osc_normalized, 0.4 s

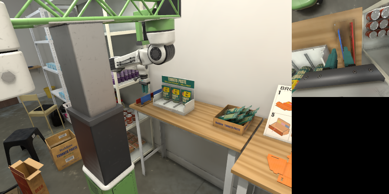R 619 432 119, 0 0 -100, 5 100 0, 23. Base. Camera -354 -544 631, 65 66 -38, 68 -73 -9

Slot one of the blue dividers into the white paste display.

[0.014, 0.026, -0.238, 0.000, 0.000, 0.000, 0.50, 0.000, 0.000, 0.000]
